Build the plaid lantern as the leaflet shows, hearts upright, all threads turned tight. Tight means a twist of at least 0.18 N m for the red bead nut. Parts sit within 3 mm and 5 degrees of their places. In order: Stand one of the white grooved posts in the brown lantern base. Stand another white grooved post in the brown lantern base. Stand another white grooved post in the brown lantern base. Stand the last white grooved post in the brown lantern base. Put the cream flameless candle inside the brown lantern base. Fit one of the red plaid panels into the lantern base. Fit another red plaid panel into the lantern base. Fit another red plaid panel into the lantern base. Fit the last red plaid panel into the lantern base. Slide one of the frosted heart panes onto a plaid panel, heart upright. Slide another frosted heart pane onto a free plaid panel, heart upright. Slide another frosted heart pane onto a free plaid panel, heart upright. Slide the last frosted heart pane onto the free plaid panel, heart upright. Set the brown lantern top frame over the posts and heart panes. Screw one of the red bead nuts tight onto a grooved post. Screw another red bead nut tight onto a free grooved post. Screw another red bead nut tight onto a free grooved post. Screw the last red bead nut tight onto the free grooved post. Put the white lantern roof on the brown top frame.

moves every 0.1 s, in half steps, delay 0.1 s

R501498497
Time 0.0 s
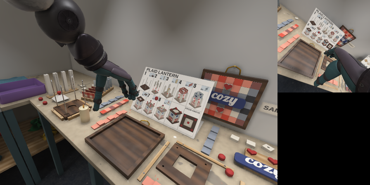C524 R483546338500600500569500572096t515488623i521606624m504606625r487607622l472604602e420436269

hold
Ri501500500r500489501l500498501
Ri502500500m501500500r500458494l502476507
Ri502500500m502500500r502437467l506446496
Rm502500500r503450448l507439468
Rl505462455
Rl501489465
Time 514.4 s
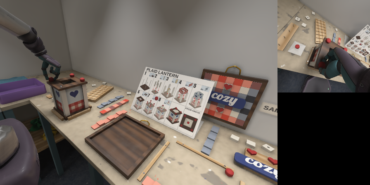C524 R379562427477596486581527552010t515530624i515564625m506545563r490543556l478542551e380468335

R501498490499650498500t505525491i504477492
R499498491499650498500
R498498489497650499500t505523492i504479493
R496498491497650499500t504520493i503481493
R496500491497648499500t503518494i502483494
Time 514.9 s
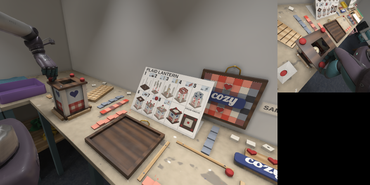C524 R379561426477596513586527456010t516530624i516565625m506545563r490543556l478542551e369478343

R496500493497632499500t503516495i502484495
R497500495498608501500t502516495
R499500496498570501500e499522524
Rt502518494i503483494
R501500497498514501500
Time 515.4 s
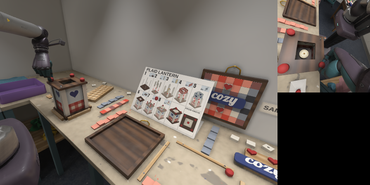C524 R379561426492597525530526408010t516530624i515565625m506545563r490543556l478542551e368486352

Rt503519494i503482494
Rt503521493i503480493
Rt503522492i503479492
Rt502514496i502487496
Rt500502500i500498500
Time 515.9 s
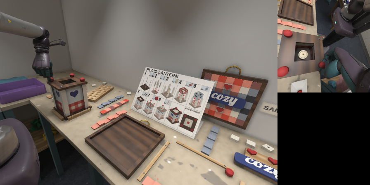C524 R379561426493597525526526407010t516530624i515564625m506545563r490543556l478542551e368486353

Rt500498500i500502500
Rt500496500i500504500
R501498497t500494500i500506500m500500502r500499501l500499501
Rt500494500i500506500m500499506r500500503l500499504
Ri500503500m500498507r500499504l500499503
Rt499499500m500499507r500497505l501499505
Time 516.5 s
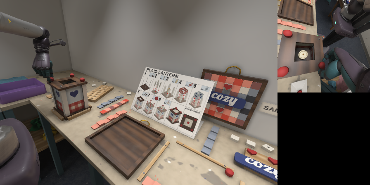C524 R379561426493597524526526407021t516522624i516571625m506544567r490542558l478540553e368486353

R501494497m500500506r500498506l501499504
R501486497l501499504
R501474497500492500500r500501503
R503466498500470500500i499500500r500500502
R503466498500438500500l500500501
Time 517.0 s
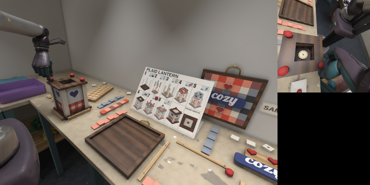C524 R379559426492597524528526408021t515522624i516572625m506543574r490540565l479539559e368486352

R504476499500402500500
R506486501502374499500
R506494501502358499500
R504498502502352499500
R502498503500350500500
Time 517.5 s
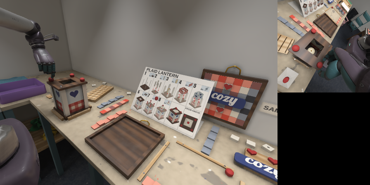C524 R379556426477596513583526451021t515522624i515572625m506543574r490540566l478539560e369480345

R501498504500348500500
R499498506502348499500e548452452
R498498504502348499500
R495500503502348499500
R495498503502348499500
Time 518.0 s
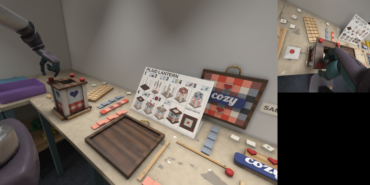C524 R379556427477596486583527548021t515522624i515572625m506543574r490540566l478539560e378469335

R495498503503350501500
R496498501503350501500
R494498499504352502500
R494498499504354502500
R496496498504356502500
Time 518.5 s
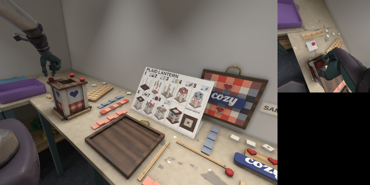C524 R379556427501596473500527596021t515522624i515572625m506543574r490540566l478539560e394463333

R495498496501356502500e565508541
R497498495501354502500
R496498493499352503500
R496498493501350504500
R497498492499348503500e537538567
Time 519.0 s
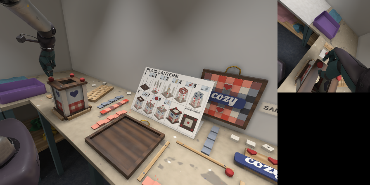C524 R378556426525596489413527541021t515522624i515572625m506543574r490540566l478539560e409466344

R499498491499348503500e528544568
R501498490499348503500e518546567
R503498491497350502500e511548564
R506498491498350501500e501546559
R506498491497350499500e493542552
